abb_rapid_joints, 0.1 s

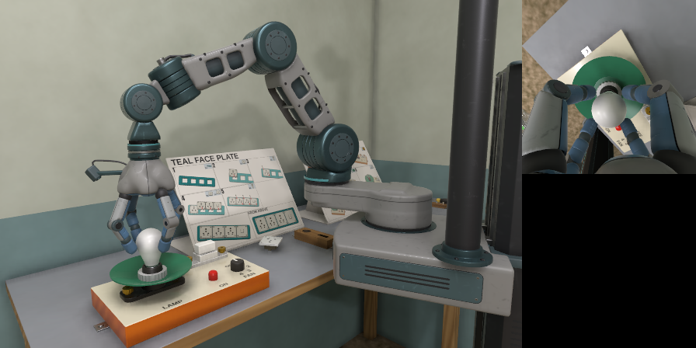R joints 4 -57 28 92 0 60 155, 479 326 144, 0 0 -100, -21 -98 0, 62, tips 0 -41 157, 41 0 157, 0 40 157, -41 0 157. Torso joints 591. Base. Camera -25 831 374, 45 -88 -15, -89 -45 -2
MoveAbsJ [3.6,-56.5,27.9,92.2,-0.3,59.8,155.1], vmax, fine, tool0;
g_MoveTo 62.0;
Set_thumb [0.0,-40.6,156.8];
Set_index [40.5,0.0,157.0];
Set_middle [0.0,40.5,157.0];
Set_ring [-41.0,0.0,157.4];
Set_torso [590.9];
Set_base [0.0,0.0,0.0];

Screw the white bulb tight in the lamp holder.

MoveAbsJ [4.6,-57.6,28.4,91.3,-0.3,60.2,132.9], vmax, fine, tool0;
g_MoveTo 62.8;
Set_thumb [0.0,-40.7,156.8];
Set_middle [0.0,41.4,157.0];
Set_ring [-40.5,0.0,157.3];
Set_base [0.1,0.0,0.0];
